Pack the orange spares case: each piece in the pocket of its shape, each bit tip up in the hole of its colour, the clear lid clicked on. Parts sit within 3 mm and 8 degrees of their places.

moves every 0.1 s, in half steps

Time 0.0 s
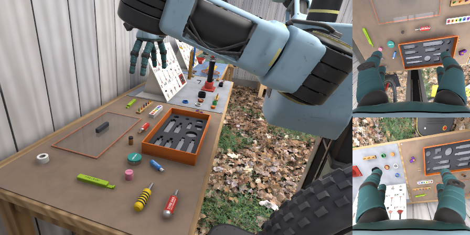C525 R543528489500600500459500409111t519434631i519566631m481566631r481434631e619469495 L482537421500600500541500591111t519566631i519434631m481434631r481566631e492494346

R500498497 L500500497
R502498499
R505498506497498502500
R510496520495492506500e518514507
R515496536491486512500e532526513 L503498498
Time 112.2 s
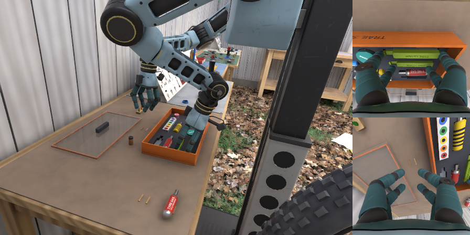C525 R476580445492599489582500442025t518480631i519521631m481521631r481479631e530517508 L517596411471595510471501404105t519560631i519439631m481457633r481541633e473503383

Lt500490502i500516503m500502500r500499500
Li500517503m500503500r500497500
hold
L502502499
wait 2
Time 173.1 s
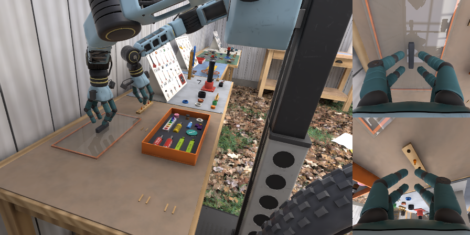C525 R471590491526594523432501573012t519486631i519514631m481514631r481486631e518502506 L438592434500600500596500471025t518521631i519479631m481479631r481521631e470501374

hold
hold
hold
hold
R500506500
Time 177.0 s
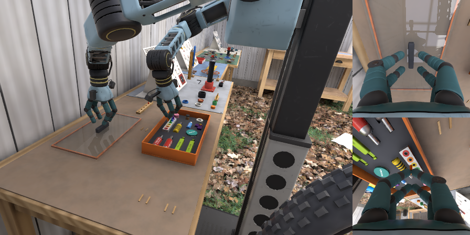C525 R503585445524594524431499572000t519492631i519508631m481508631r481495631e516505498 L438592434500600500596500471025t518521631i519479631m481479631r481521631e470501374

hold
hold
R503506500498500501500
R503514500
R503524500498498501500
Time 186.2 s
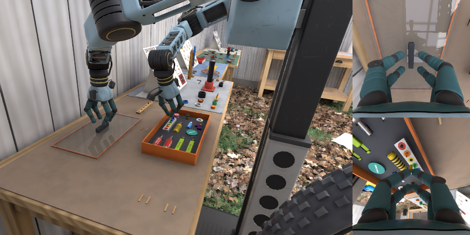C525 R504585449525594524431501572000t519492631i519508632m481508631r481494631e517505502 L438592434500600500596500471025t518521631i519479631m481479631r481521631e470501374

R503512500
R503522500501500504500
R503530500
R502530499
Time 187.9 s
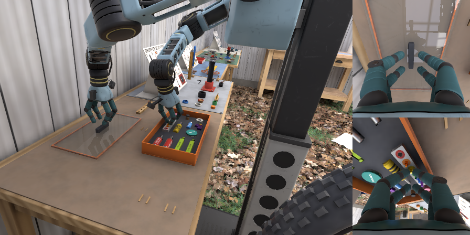C525 R504593449523594524431499572005t519489631i519511632m481511631r481491631e518508499 L438592434500600500596500471025t518521631i519479631m481479631r481521631e470501374

R501496502t500496500i500504499r500495500
R501484502
R501466502
R501446504i500499500
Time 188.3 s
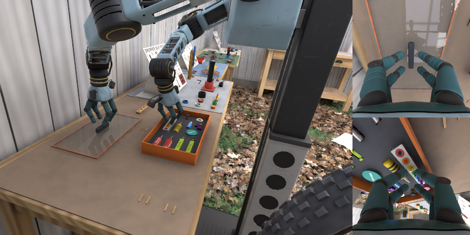C525 R504591449523594524430499572013t519485632i519515631m481514631r481486631e518507500 L438592434500600500596500471025t518521631i519479631m481479631r481521631e470501374

R497436510
R489442528t500501500
R479458551
R466476581
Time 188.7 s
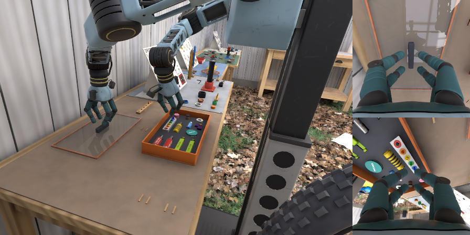C525 R502583452523594524430499572011t519486631i519514631m481514631r481486631e517503505 L438592434500600500596500471025t518521631i519479631m481479631r481521631e470501374

R456488604
R444494625502502499500
R438498640
R434506651
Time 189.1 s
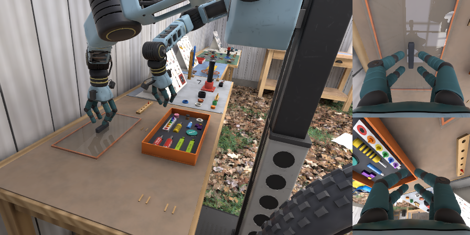C525 R494581469524594524431499572011t519486631i519514631m481514631r481486631e521498514 L438592434500600500596500471025t518521631i519479631m481479631r481521631e470501374

R433514654
R433524654500500500500
R436532647
R443538634
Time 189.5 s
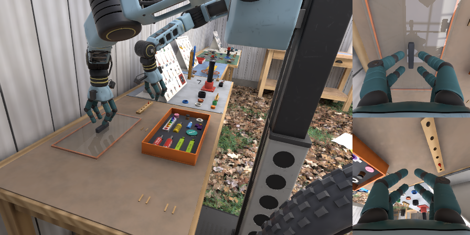C525 R484584493525594523431500573011t519486631i519514631m481514631r481486631e525496520 L438592434500600500596500471025t518521631i519479631m481479631r481521631e470501374

R450538616
R462534589501500502500
R473526563
R485516536
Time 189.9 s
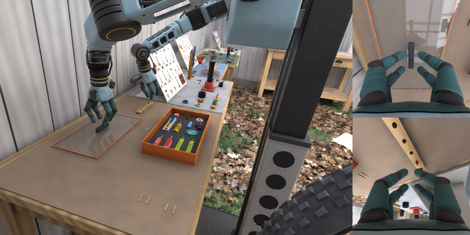C525 R477590509525594523432501573011t519486631i519514631m481514631r481486631e525498519 L438592434500600500596500471025t518521631i519479631m481479631r481521631e470501374

hold
hold
hold
hold
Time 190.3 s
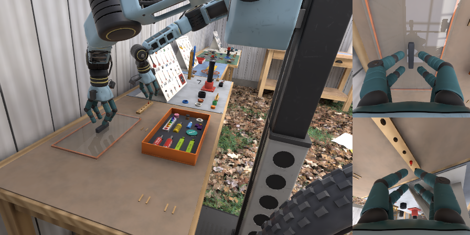C525 R476591511524594523431500573011t519486631i519514631m481514631r481486631e525499518 L438592434500600500596500471025t518521631i519479631m481479631r481521631e470501374

R502510499
R500520497502500499500t500506500i500494500m500495500r500504500
R500530497
R500532497t500506499r500504500
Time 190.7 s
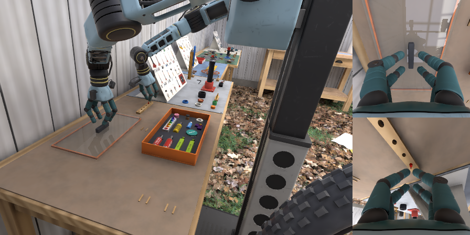C525 R476594511525594524431500573002t519491632i519509631m481510631r481489631e524500516 L438592434500600500596500471025t518521631i519479631m481479631r481521631e470501374

R503526498t500506499i500494499m500495500r500504500
Rt500504500i500495500m500495500r500504500
Rt500499500i500499500r500504500
Rt500499500m500497500r500504500
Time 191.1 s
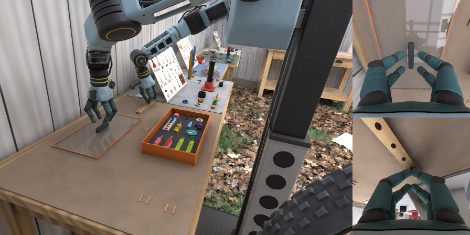C525 R475597511525594524431500573000t519494631i519507632m481507631r481492631e523502514 L438592434500600500596500471025t518521631i519479631m481479631r481521631e470501374

R503500500t500502499i500497498m500498499r500502499
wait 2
Ri500497499
R503496500
R503492500
R503486500
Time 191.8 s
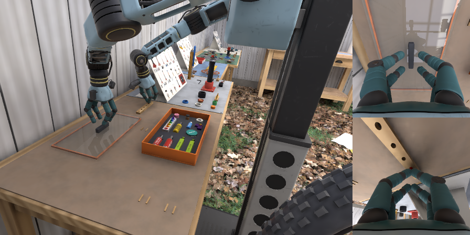C525 R475596511525594524431500573000t519495631i519506631m481506631r481492631e523502515 L438592434500600500596500471025t518521631i519479631m481479631r481521631e470501374

R503478498
R508472487
R513468470
R522458440
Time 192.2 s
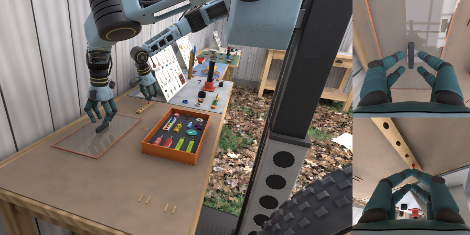C525 R476593508525594524431499573000t519495631i519506631m481506631r481492631e524500517 L438592434500600500596500471025t518521631i519479631m481479631r481521631e470501374

R533450412
R543442382
R554440359
R561450338
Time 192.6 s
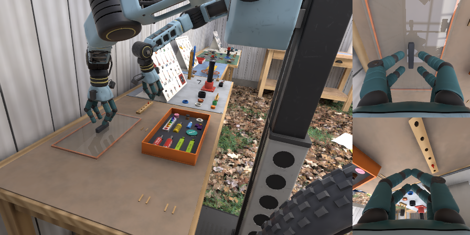C525 R483584491524594524431499573000t519494631i519507631m481506631r481492631e524496518 L438592434500600500596500471025t518521631i519479631m481479631r481521631e470501374

R565462328
R567478321499498498500
R567488321
R565496330
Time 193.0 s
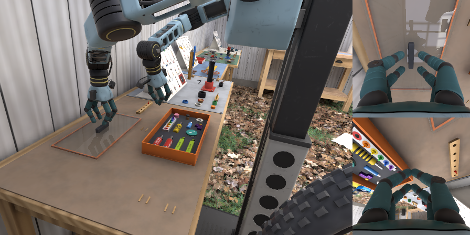C525 R492581465524594524431499572000t519494631i519507631m481506631r481492631e519498511 L438592434500600500596500471025t518521631i519479631m481479631r481521631e470501374

R559500342
R551506366
R542514390
R530520424
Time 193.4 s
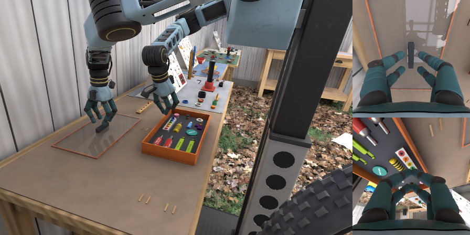C525 R500582444525594525431499572000t519494631i519507631m481506631r481492631e514503498 L438592434500600500596500471025t518521631i519479631m481479631r481521631e470501374

R521524454
R512518476
Ri500497499
hold
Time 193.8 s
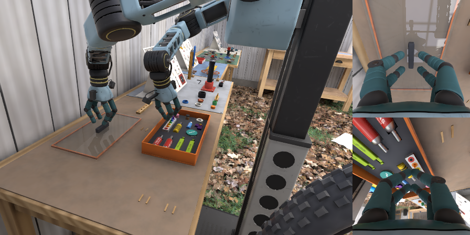C525 R502585440525594524431500572000t519494631i519507631m481506631r481492631e514506493 L438592434500600500596500471025t518521631i519479631m481479631r481521631e470501374

hold
R501500502
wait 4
R501500502
hold
hold
R498500514t500501499i500498498m500499499r500501499
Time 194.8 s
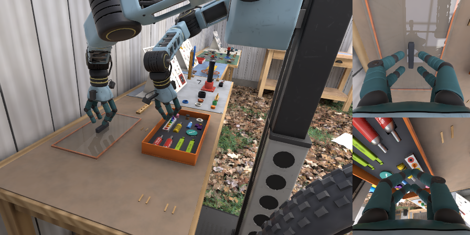C525 R501585440525594524431500572000t519494631i519507631m481506631r481492631e514506493 L438592434500600500596500471025t518521631i519479631m481479631r481521631e470501374

R493500528t500497500i500502500m500502500r500498500
R484498555t500493500i500506500m500506500r500495500
R475498579t500492500i500507500m500507500r500494500
R464498608t500495500
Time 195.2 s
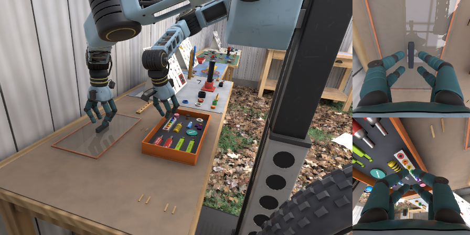C525 R499585448525594524431500572009t519487631i519512631m481512631r481488631e515504498 L438592434500600500596500471025t518521631i519479631m481479631r481521631e470501374

R455500629i500503500
R448500647
R445502660
R443504666
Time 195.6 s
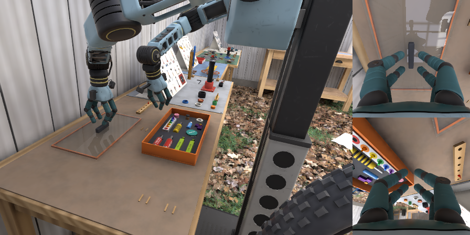C525 R490585470525594523431500572011t519486631i519514631m481514631r481486631e519500509 L438592434500600500596500471025t518521631i519479631m481479631r481521631e470501374

R443510669
R445514665
R447520656501502502500
R452520639
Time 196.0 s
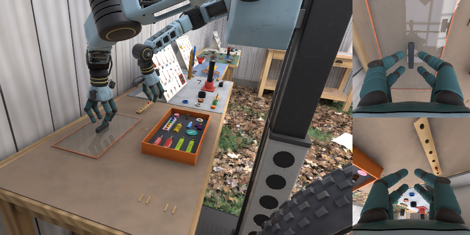C525 R481588495525594523431501573011t519486631i519514631m481514631r481486631e523497517 L438592434500600500596500471025t518521631i519479631m481479631r481521631e470501374

R459520621
R469518594
R478514567
R489508538
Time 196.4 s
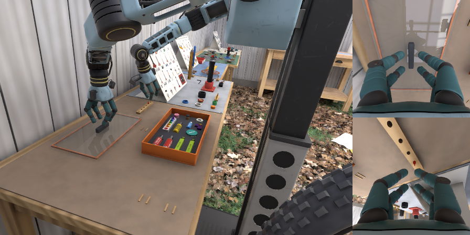C525 R476591510525594523432501573011t519486631i519514631m481514631r481486631e524498518 L438592434500600500596500471025t518521631i519479631m481479631r481521631e470501374

R495504516
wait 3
R502498499
hold
hold
R502496496
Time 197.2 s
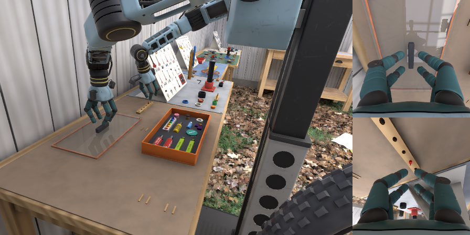C525 R476591511525594523431500573011t519486631i519514631m481514631r481486631e524498518 L438592434500600500596500471025t518521631i519479631m481479631r481521631e470501374

hold
hold
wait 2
R502506499
R502512499
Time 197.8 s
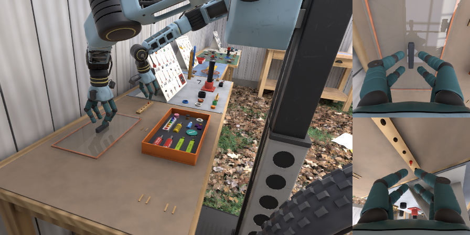C525 R476591511525594524431500573011t519486631i519514631m481514631r481486631e524498518 L438592434500600500596500471025t518521631i519479631m481479631r481521631e470501374

R502522499
R503528498t500505500i500495500m500496500r500504500
R503528498
R504524499t500505500i500495500m500496500
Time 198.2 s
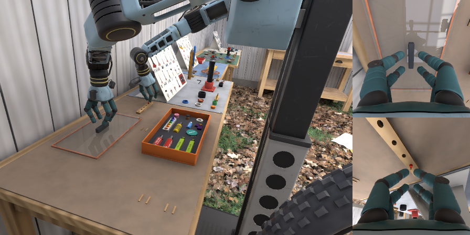C525 R476595511525594523431500573005t519490631i519511631m481511631r481488631e524501516 L438592434500600500596500471025t518521631i519479631m481479631r481521631e470501374

R502514499500500500500t500505500i500495500m500496500r500504500
Rt500505500i500495500m500496500r500504500
R502502499t500502500i500495500m500496500
Rt500500499i500500499m500496500r500504500
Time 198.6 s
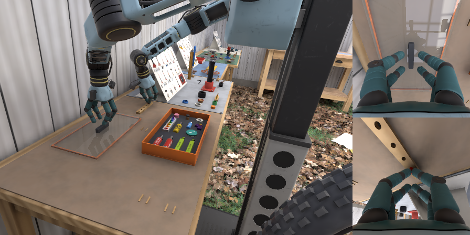C525 R476597511525594523431500573000t519493632i519508632m481507631r481492631e523502515 L438592434500600500596500471025t518521631i519479631m481479631r481521631e470501374

Rt500503498i500496498m500498499r500501499
Rr500501499
Rt500504499
hold
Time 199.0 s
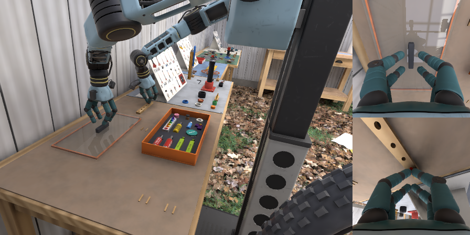C525 R476597511525594523431500573000t519493631i519508631m481507631r481492630e523502514 L438592434500600500596500471025t518521631i519479631m481479631r481521631e470501374

hold
hold
hold
hold
R502496499
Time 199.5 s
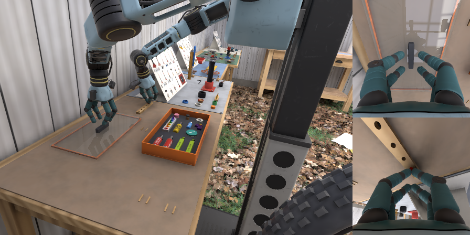C525 R476597511525594523431500573000t519493631i519508631m481507631r481492630e523502514 L438592434500600500596500471025t518521631i519479631m481479631r481521631e470501374

R502492499
R502486499
R503478498
R508472487
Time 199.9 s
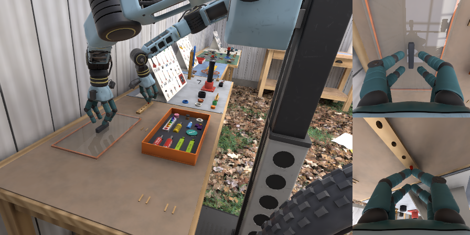C525 R476595511525594523431500573000t519494631i519508632m481507630r481492630e523501515 L438592434500600500596500471025t518521631i519479631m481479631r481521631e470501374

R513468470
R522458440
R533450412
R545442381
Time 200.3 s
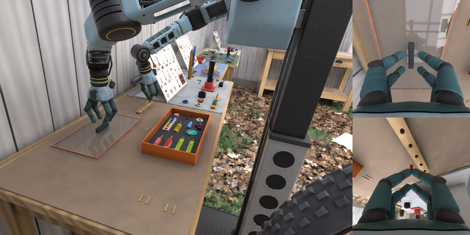C525 R479589502524594524431500573000t519494631i519508632m481507630r481492630e524498518 L438592434500600500596500471025t518521631i519479631m481479631r481521631e470501374

R554440359
R562450340
R565462328
R567478321500498497500
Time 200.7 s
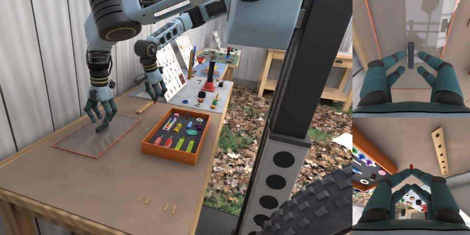C525 R487582478524594524431499573000t519494631i519508632m481507630r481492630e522496516 L438592434500600500596500471025t518521631i519479631m481479631r481521631e470501374

R567488321
R565496330
R560500344
R553506364
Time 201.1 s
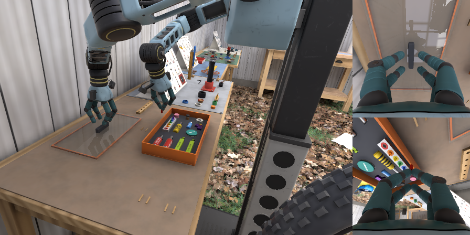C525 R497581453525594525431499572000t519494631i519508632m481507630r481492630e516500504 L438592434500600500596500471025t518521631i519479631m481479631r481521631e470501374

R544514389
R530522424
R521524454498500501500
R510518477
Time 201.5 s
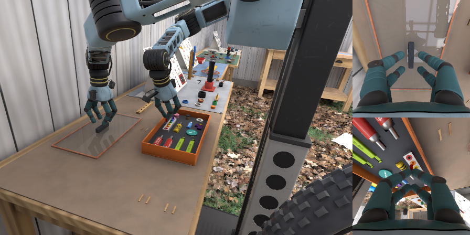C525 R501584441525594525431500572000t519494631i519508632m481507630r481492630e514504494 L438592434500600500596500471025t518521631i519479631m481479631r481521631e470501374

R506510491
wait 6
R503500500
hold
hold
R501506502
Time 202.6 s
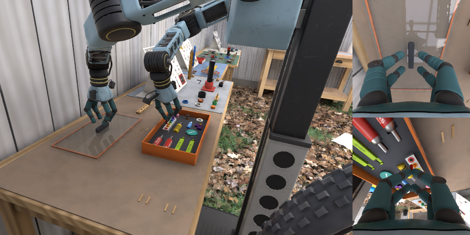C525 R502585440525594524431500572000t519494631i519508632m481507630r481492630e514505493 L438592434500600500596500471025t518521631i519479631m481479631r481521631e470501374

R501512502
R503522500
R503528500
R503530500
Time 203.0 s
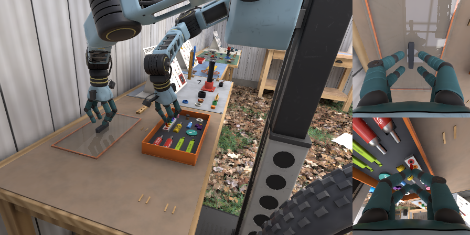C525 R502588440525594524431500572000t519494631i519508632m481507630r481492630e514506492 L438592434500600500596500471025t518521631i519479631m481479631r481521631e470501374

R503526500
hold
R503508500
hold
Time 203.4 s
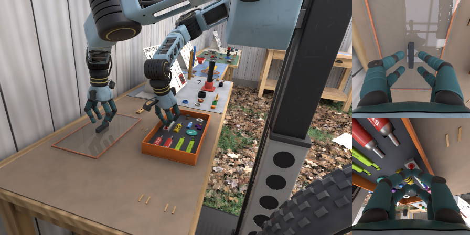C525 R502591440525594524431500572000t519494631i519508632m481507630r481492630e515508491 L438592434500600500596500471025t518521631i519479631m481479631r481521631e470501374

hold
hold
R503504500
R503508500t500502500m500499500
R503510500t500501500i500499500r500501500
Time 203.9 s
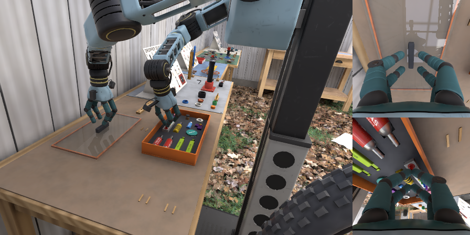C525 R502592440525594524431500572000t519494631i519508632m481507631r481492630e515508491 L438592434500600500596500471025t518521631i519479631m481479631r481521631e470501374

R502508499t500499500i500501500m500501500r500499500
R500506500t500497499i500503500m500503500r500496500
Rt500495500i500505500m500506500r500494500
Rt500493499i500506499m500506500r500496500
